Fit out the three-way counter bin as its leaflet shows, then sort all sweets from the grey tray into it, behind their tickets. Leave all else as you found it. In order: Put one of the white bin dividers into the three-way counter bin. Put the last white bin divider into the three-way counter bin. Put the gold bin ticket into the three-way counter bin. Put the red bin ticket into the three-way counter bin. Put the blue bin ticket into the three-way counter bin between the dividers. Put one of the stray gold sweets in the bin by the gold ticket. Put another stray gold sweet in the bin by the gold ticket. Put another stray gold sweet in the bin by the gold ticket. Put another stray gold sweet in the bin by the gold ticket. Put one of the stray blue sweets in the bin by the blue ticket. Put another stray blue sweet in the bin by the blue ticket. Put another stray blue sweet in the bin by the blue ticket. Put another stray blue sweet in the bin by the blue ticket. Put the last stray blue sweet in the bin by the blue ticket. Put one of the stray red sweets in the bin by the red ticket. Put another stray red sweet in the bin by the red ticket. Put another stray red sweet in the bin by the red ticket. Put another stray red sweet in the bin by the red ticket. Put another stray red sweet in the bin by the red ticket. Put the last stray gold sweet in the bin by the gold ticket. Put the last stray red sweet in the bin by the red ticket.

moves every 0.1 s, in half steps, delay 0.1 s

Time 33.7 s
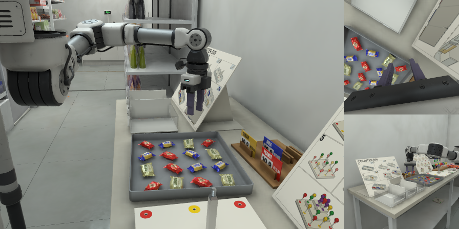C520 R522574457500600500567500575043e438516486

R570502442498538499500
R574502448499538497500
R577502451501538498500
R580502455500538500500
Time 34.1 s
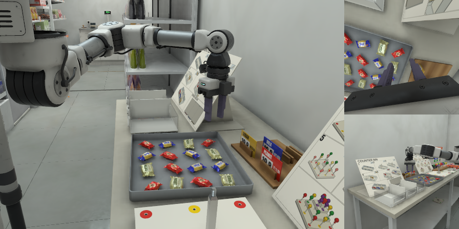C520 R536574445501600499584500553043e456518481

R581504457500538500500
R579504461500536500500
R565508468501528498500
R545516478501520498500
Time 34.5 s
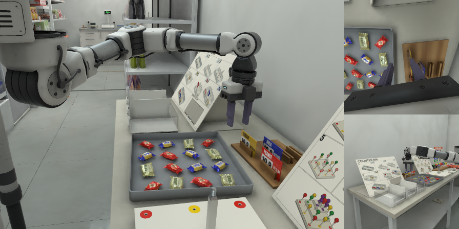C520 R553575436500600499596501529043e472520474

R525516489501512498500
hold
hold
hold
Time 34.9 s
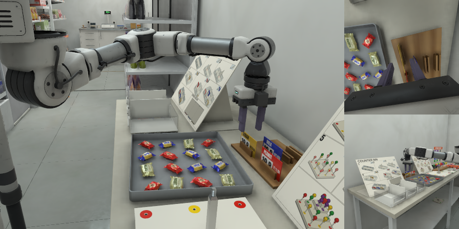C520 R557577434500600500597500522043e475521472

R500502500498500499479
R500518500
R500532500498498499500
R500540500
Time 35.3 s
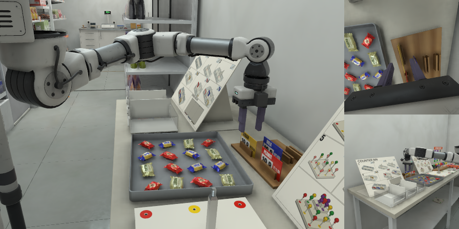C520 R557579434501600499597500522035e475523473

R500536500
R500522500
R500508500
hold
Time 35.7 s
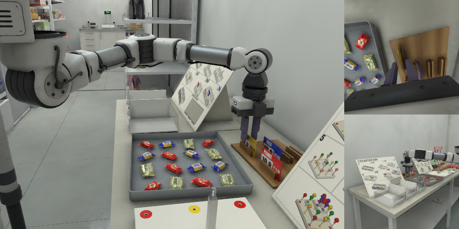C520 R557585434501600498597499523022e475525473

hold
R500500500500500500478
hold
hold
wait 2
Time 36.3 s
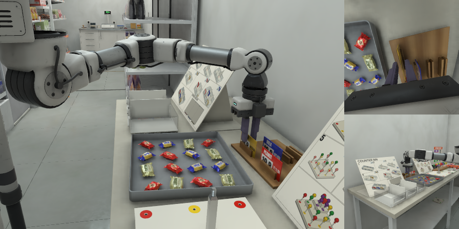C520 R557585434501600498597499523004e475525473

hold
hold
hold
R500478500
R497456503
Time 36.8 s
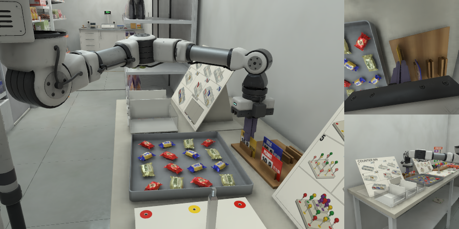C520 R557585434501600498597500523001e475525473

R480440511
R458440521
R432456533502502501500
R412478544
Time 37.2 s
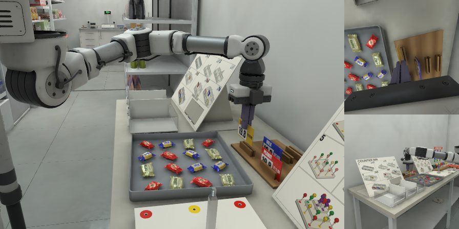C520 R551573437501600499597499523001e467518477

R404492549500502500500e402502544
R402494548
R401492545499502502500
R400492547
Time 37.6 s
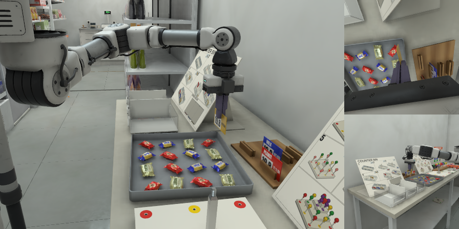C520 R532571447502600499598498522001e446518485

R402492548500502500500
R402494548500502500500
R402492548
R402492548499502502500
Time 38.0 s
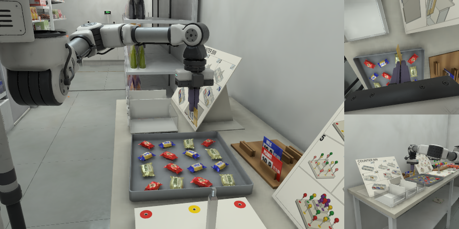C520 R511570457502600500598498520001e422519487

R402492548499504502500
R403494546
R403492546
R404492547502502501500
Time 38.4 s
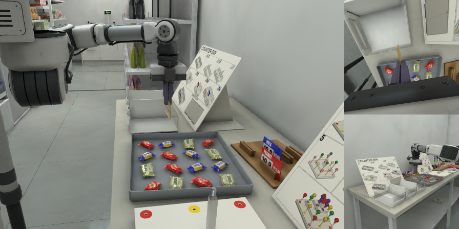C520 R491568467502600500598498518001e399521484

R404492549
R404494547
R407494546499502502500e409488448
R416498541e423480448
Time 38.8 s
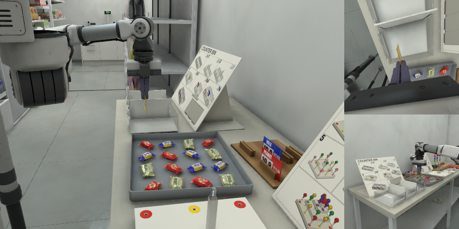C520 R471566477502600500598498517001e378522475

R441512528
R467526514
R489522506
R497508503
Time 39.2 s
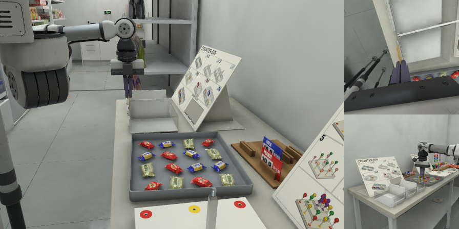C520 R460570483501600500599499517001e370523470

hold
R500500500
hold
R500504500
R500508500501500498500
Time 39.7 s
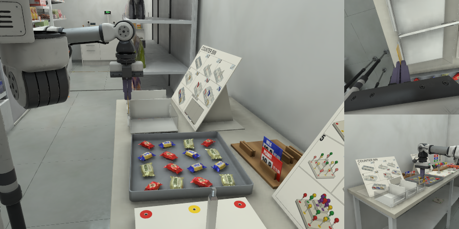C520 R460570483501600500599499517001e370523470

R500512500
R500512500
R500512500
R501512498
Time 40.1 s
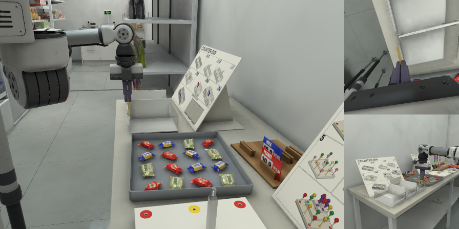C520 R460573483502600501599498517001e370525470

R503512499
R502512501
R502512501
R500512500
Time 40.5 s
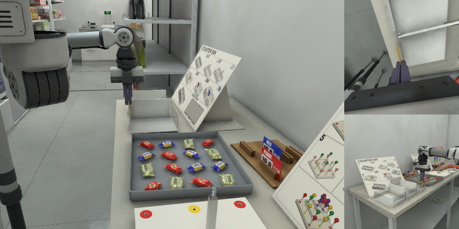C520 R460575483502600501599498517001e370526470

R500512500
R500512500
R500510500
R500510500
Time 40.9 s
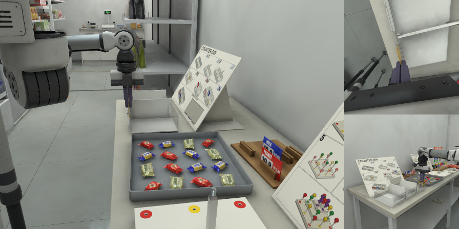C520 R460578483502600501599498517001e370527470

R500512500
R500512500
R500512500
R500512500
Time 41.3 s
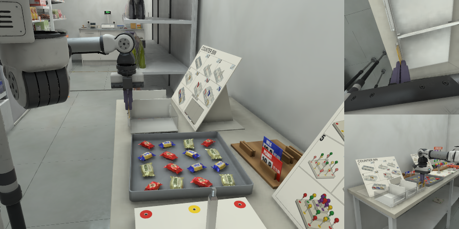C520 R460580483502600501599498517001e370528470

R500508500
R500500500
hold
hold
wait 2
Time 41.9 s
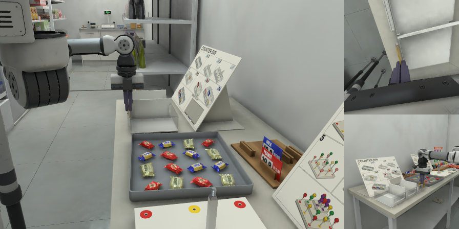C520 R460581483502600501599498517001e370529470

hold
R500500500500500500540
R500500500500500500540
R500500500500500500540
R500500500500500500540
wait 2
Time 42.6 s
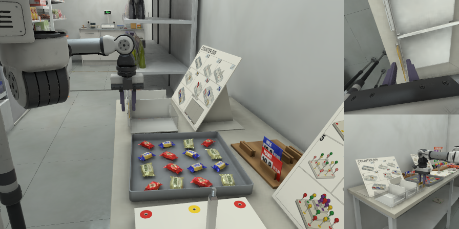C520 R460581483502600501599498517040e370529470

hold
R503484497
R510464493
R532458477
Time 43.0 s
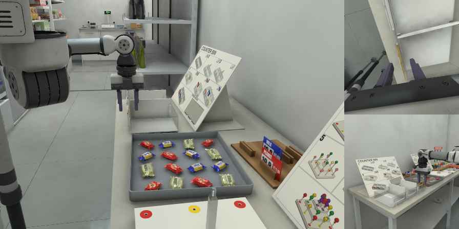C520 R461578483502600501599498517044e371527471

R558468458
R578484443
R585494437500498500500
R589500434
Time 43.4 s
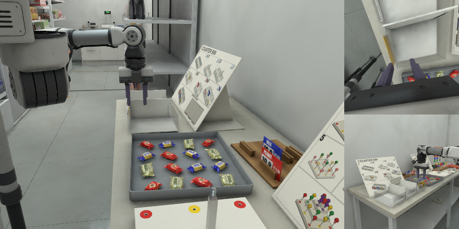C520 R473573473501600501599498517044e385521479

R589502433498498499500
R591502433498498499500
R589502434
R589502434500498500500
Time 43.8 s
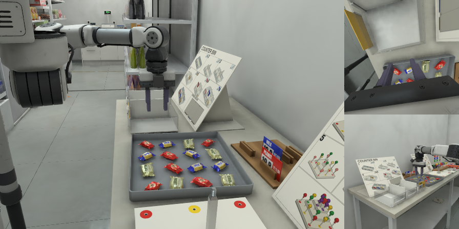C520 R492573459501600500598499518044e408518486

R589502434
R590502435
R590502435
R590500435501498498500
